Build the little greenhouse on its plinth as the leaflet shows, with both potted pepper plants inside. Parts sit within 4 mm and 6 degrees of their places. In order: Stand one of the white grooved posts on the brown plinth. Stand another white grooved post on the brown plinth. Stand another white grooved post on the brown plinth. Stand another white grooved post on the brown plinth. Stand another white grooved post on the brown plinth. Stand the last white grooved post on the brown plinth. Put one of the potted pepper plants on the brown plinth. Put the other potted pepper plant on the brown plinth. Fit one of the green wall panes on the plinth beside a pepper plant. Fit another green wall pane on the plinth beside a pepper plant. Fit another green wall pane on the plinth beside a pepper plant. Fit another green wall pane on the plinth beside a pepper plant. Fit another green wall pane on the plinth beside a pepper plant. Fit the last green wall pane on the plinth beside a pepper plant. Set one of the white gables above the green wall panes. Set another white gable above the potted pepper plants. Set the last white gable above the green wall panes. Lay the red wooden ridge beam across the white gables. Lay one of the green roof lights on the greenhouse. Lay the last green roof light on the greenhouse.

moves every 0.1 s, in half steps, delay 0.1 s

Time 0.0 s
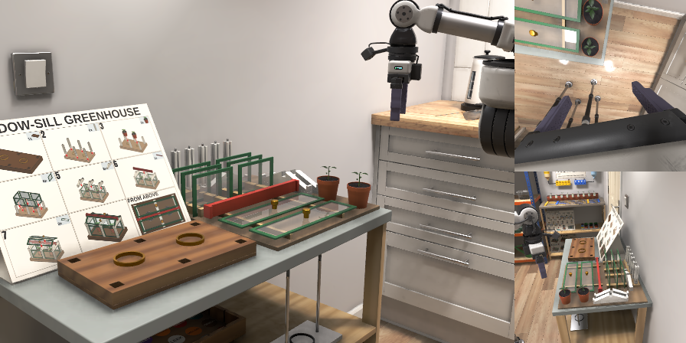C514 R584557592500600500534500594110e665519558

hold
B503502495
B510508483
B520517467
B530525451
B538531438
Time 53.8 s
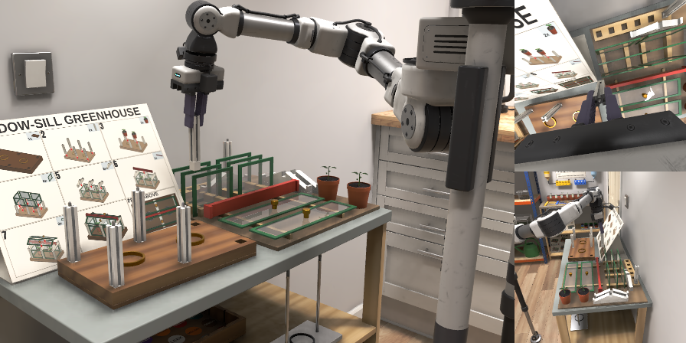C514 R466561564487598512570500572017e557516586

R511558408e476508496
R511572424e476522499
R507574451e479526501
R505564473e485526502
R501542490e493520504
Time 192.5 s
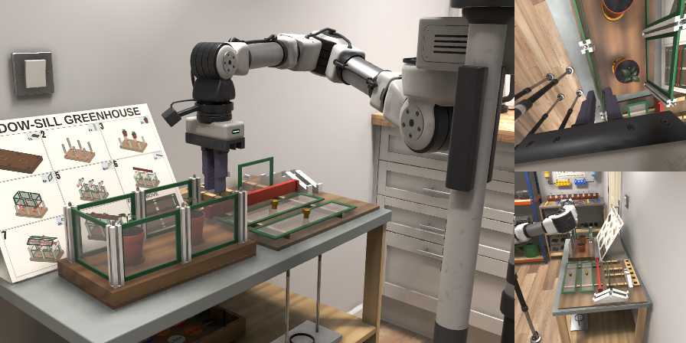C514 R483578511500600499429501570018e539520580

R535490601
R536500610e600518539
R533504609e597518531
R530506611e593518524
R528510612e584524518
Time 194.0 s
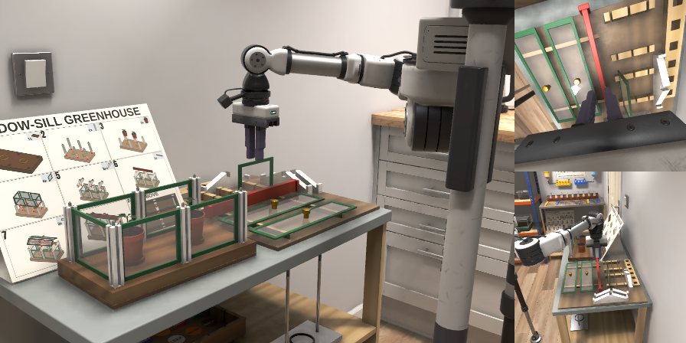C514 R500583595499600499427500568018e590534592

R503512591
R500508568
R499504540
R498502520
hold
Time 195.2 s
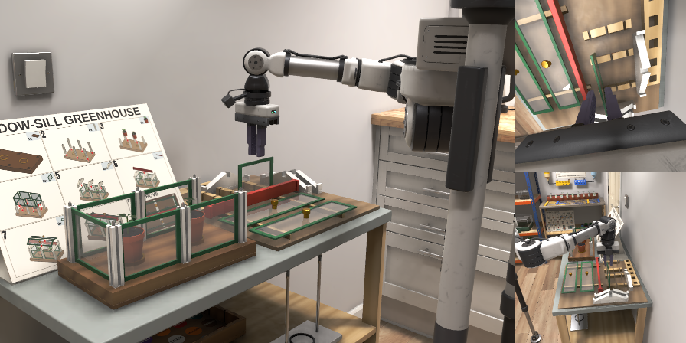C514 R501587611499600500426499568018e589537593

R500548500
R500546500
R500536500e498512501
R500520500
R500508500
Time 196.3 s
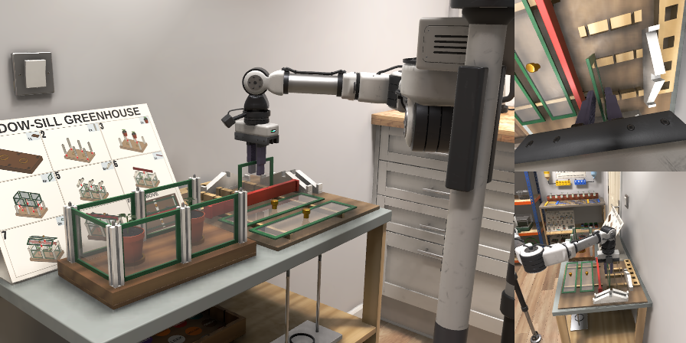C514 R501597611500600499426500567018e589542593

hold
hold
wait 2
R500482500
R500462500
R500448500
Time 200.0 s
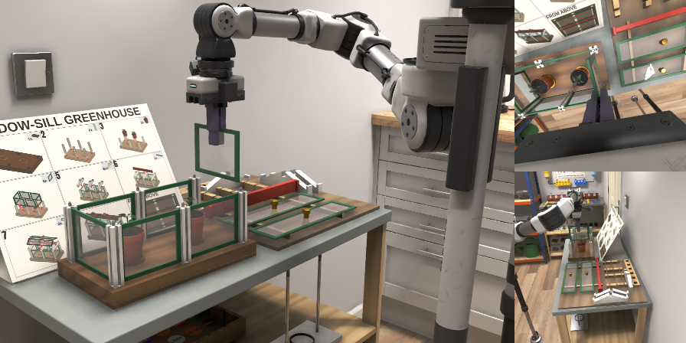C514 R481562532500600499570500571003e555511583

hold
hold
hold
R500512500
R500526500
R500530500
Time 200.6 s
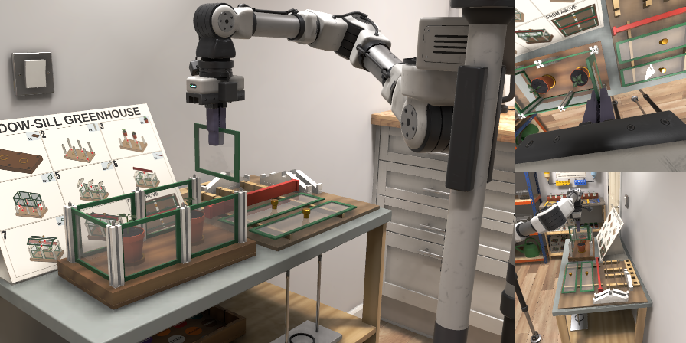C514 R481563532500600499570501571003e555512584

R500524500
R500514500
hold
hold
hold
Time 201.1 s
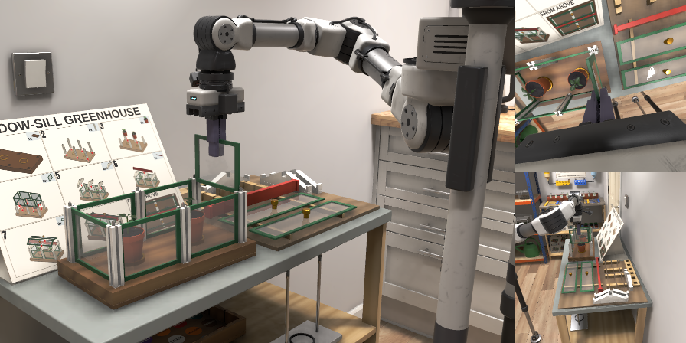C514 R481568532500600499570501571003e555514584

R500514500
R500532500
R500556500e496518505
R500570500
R502574499
R502570499
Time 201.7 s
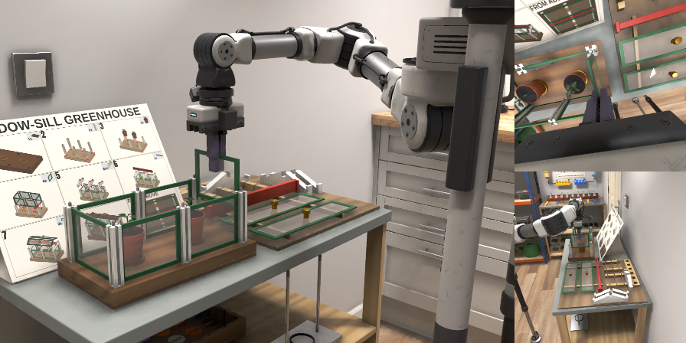C514 R481579532500600499570501571003e554519586

R500556500
R500542500
R500528500
R500518500
R500510500e499496498
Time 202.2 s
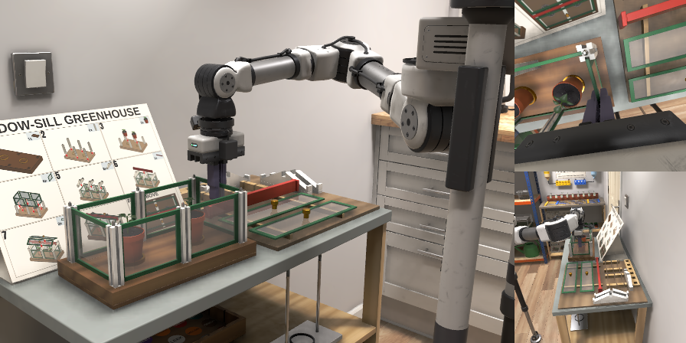C514 R482591531500600499570501571003e553524587

Re499494498
hold
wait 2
R500502500500500500515
hold
hold
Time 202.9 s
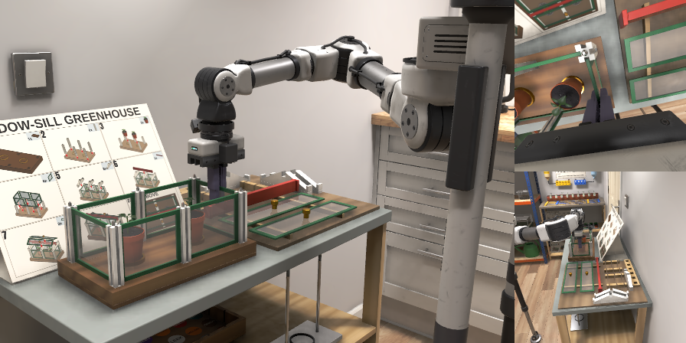C514 R482592531500600499570501571003e552524587

hold
hold
hold
hold
hold
R500480500
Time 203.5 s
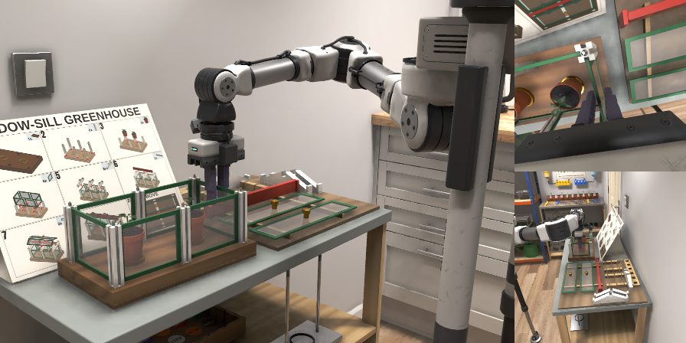C514 R482592531500600499570501571018e552524587

R499458503500500500510
R496438505500502500500
R493434511502506499500
R486450530502516499500e511472495
R480472555500526500500e516484499
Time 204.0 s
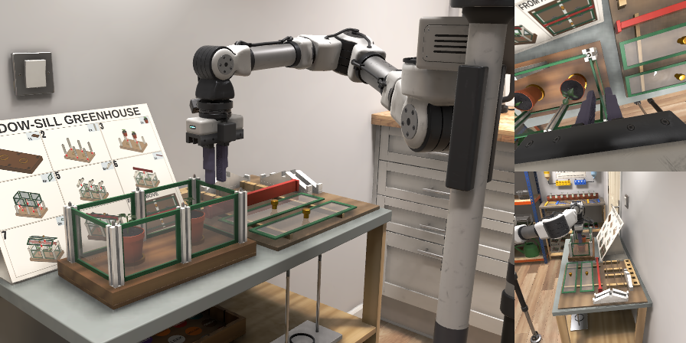C514 R480579534500600500573500568028e554519586

R480492577500536500500e525496506
R484502588500540500500e527504509
R490510594500542500500e530504510
R494514596500542500500e530506510
R497518596500542500500e529506508
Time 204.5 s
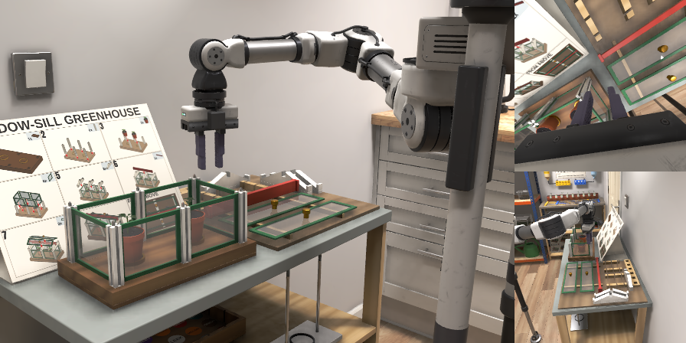C514 R477579553500600499590500543028e559519587

R499520595500542500500
R500520594500542500500
R502522593503542501500
R503522595503540501500
R503524595503540501500e512510504
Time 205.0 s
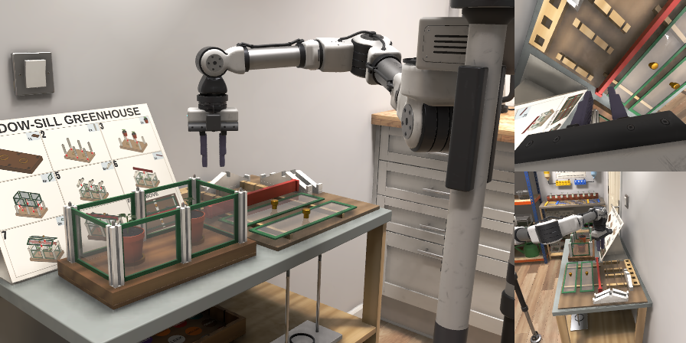C514 R477585579500600500600500505028e566522590

R506524596500542500500e509508504
R508524595500542500500
R508522595500542500500
R506524593501542502500
R506524593503542501500
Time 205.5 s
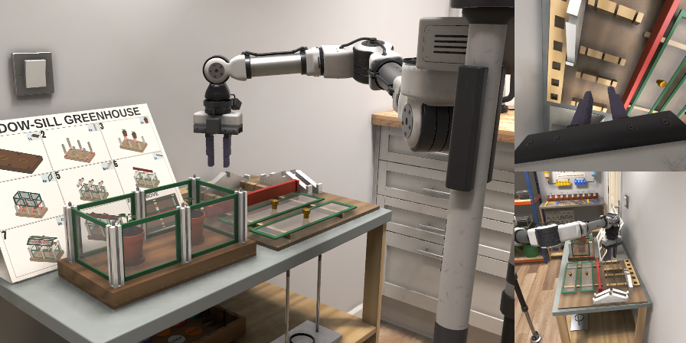C514 R478590600500600499596500472028e567525591

R509524593502542499500e491516501
R509522593500540500500e484514501
R508522592501540502500e481516500
R507520578501534502500
R505516561502528499500
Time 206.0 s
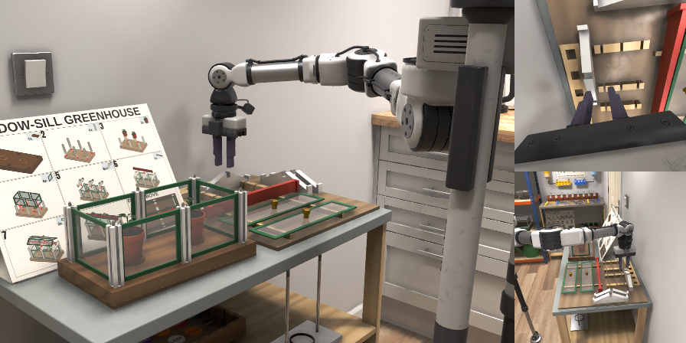C514 R480596623500600499580500440028e564530591

R505508537502516499500
R502504518503508501500
R500502504501502502500
R498500501
hold
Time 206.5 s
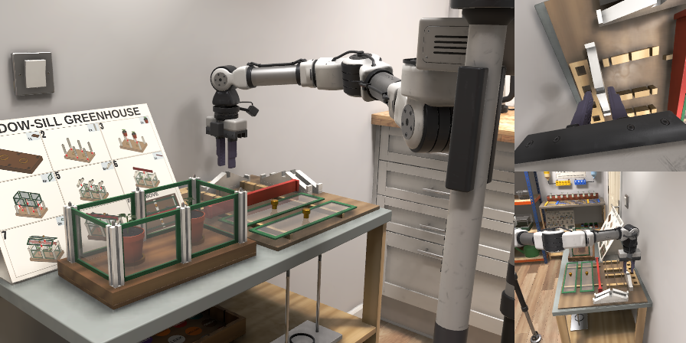C514 R481598630500600500574500432028e562533591

hold
hold
R499518498
R497536499
R497550499
R498548501
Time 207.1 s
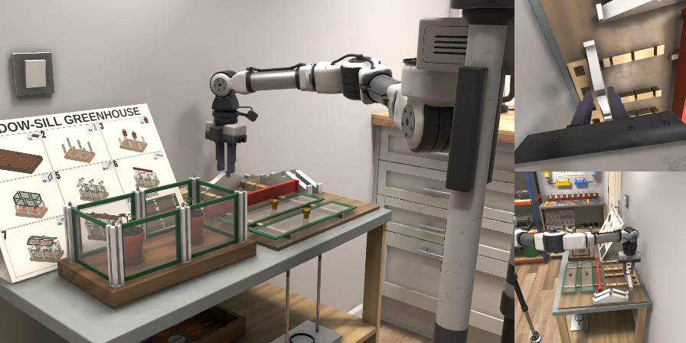C514 R480602630499600499574500432028e561534591

R500536500e500512500
R501520502
hold
hold
hold
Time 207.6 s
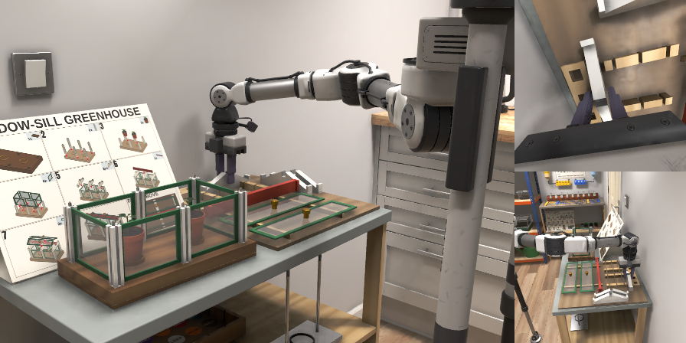C514 R480608630499600500574500432028e561538591

R500500500500500500472
hold
hold
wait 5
R500482500
R499466498
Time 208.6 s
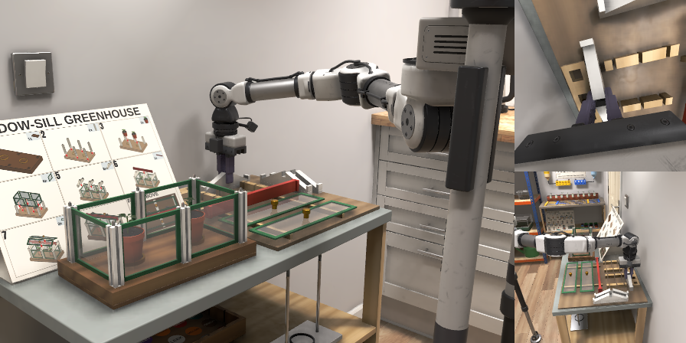C514 R480608630500600500574500432018e561537591

R501454497
R499456491500498500500
R492452476500494500500
R483446454500486500500e504464495
R475442431500480500500e498458494
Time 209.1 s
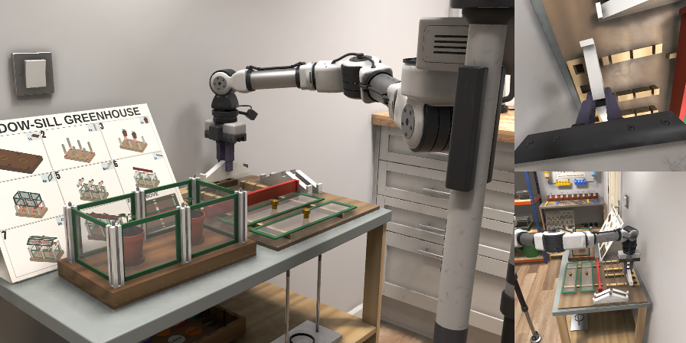C514 R480599628499600500575500434018e562533591

R470446410500474500500e496462493
R468452400499470498500e495468492
R467456395497468499500e487472491
R466462394497468499500e484474489
R464464395498470501500e476478489
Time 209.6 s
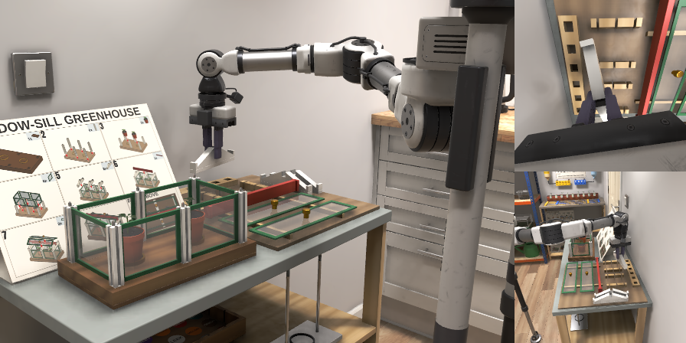C514 R473586607500600500588500452018e561524589

R464466395500470500500e474480488
R464468395500468500500e468482487
R465470392500468500500e463480483
R465472392500468500500e459484481
R465470392500468500500e454488479
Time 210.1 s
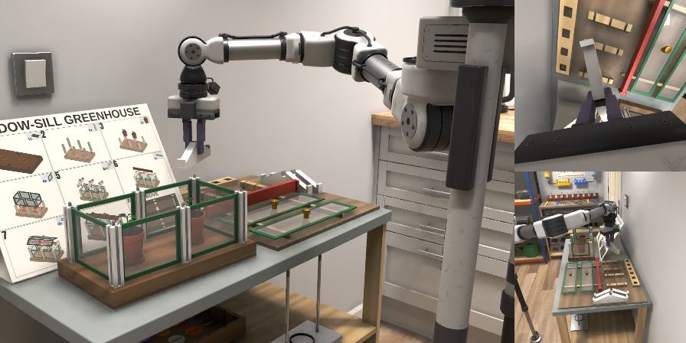C514 R463577578500600500598500480018e552518585

R465472392499468498500e450490477
R463472393497468499500e447486472
R465476392498468501500e445486469
R465474392500468500500e443488465
R464476390500468500500e439492463
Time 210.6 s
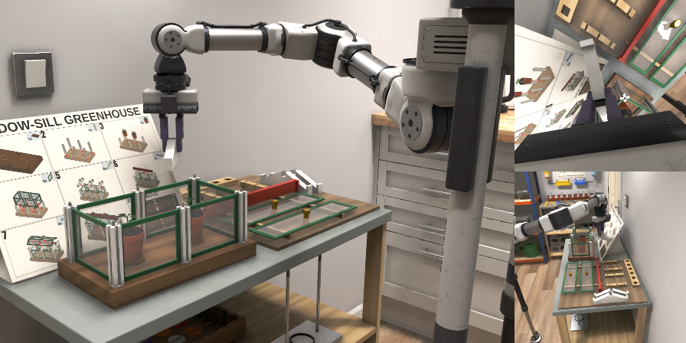C514 R455571553500600499600500505018e542515580

R464478390500468500500e436494458
R465480392500468500500e438494454
R464480390500466500500e436496448
R464482390498466501500e436496443
R464486390498468501500e436500439
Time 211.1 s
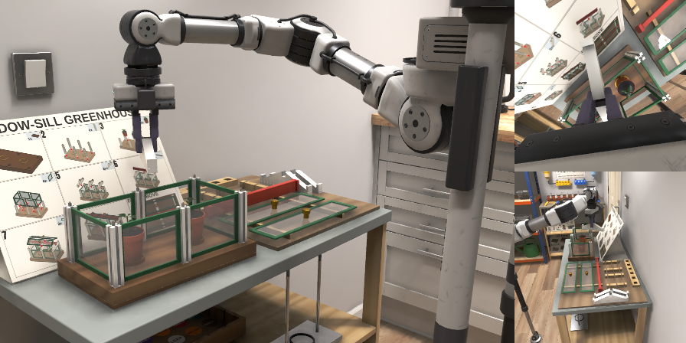C514 R445565523500600500593500536018e522513566

R464488390500468500500e437502433
R464494390500468500500e436506429
R464502390500466500500e441508426
R466514394498468501500e444514426
R468526400499470503500e451518429
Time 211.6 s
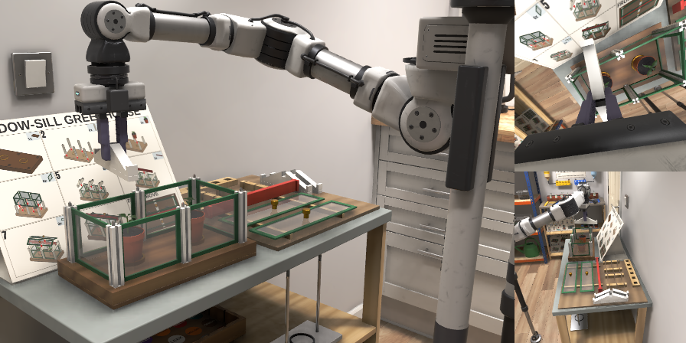C514 R436563496501600499579500561018e507515548

R476538425501478502500
R485544453501486502500
R492536479
R497520492498498501500
hold
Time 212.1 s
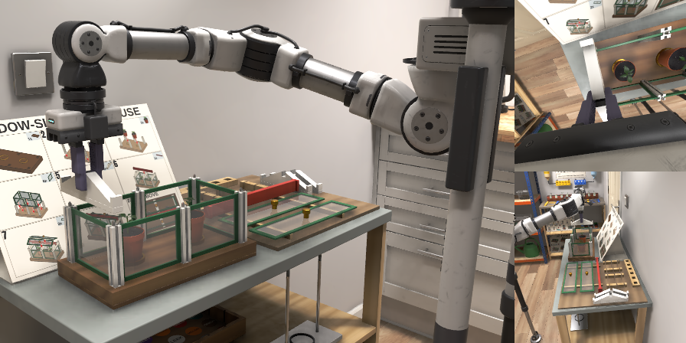C514 R432572482500600500570500571018e501520540

hold
hold
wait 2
R500508500502500499500
R500516500
R500520500
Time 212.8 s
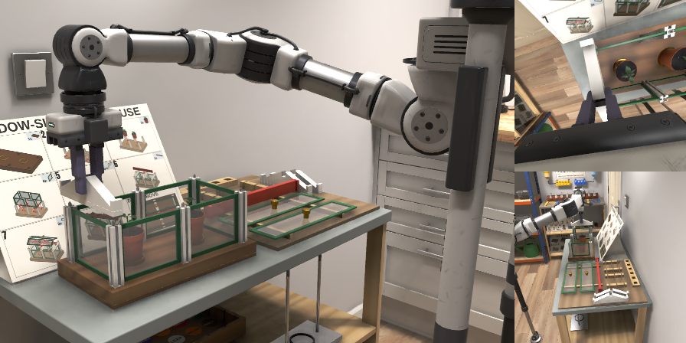C514 R432573482500600499570500571018e501520540

R500518500
R500514500
R500512500
hold
R500504500
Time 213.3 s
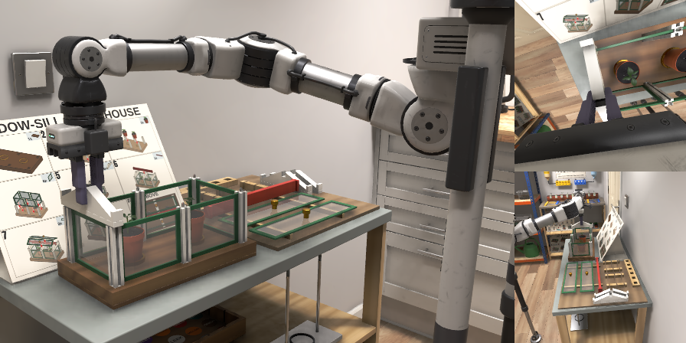C514 R432577482500600500570500571018e500522541

hold
hold
R498502501500498500512
hold
hold
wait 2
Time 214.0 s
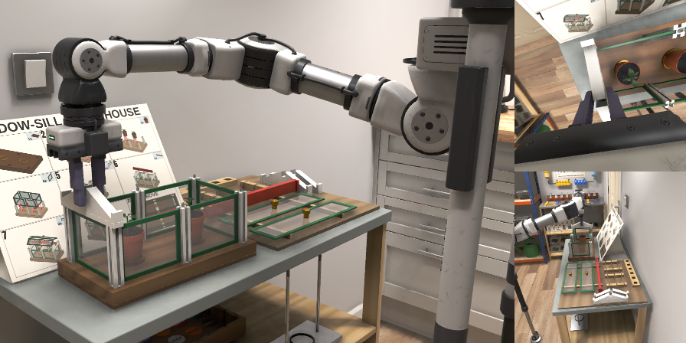C514 R432577482500600500570500572030e500523541

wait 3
R502482499
R502462499
R500436500e505466490
R501424502500500500491e507462489
R509430514e512464500
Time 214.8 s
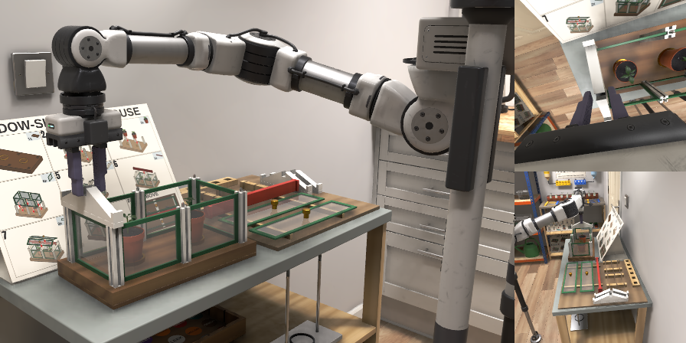C514 R432571482500600500570500572030e501520540

R519450530e520472520
R535476559e533482552
R548494581e549490578
R558508596e559498590
R560512599e566500591
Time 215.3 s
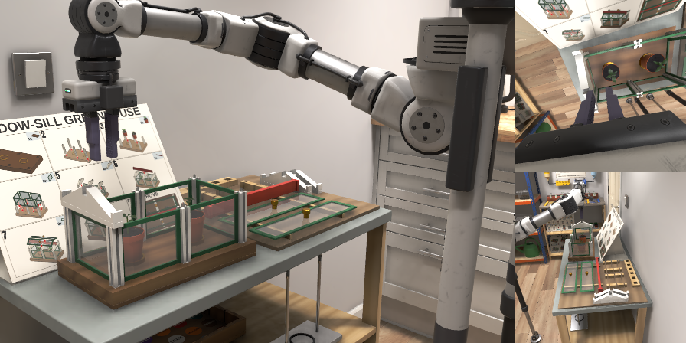C514 R438560492500600500570500572021e508513548

R560518599e570504586
R560520599e574508581
R562524598e577510574
R560524599e579514569
R559524598501498497500e580518563
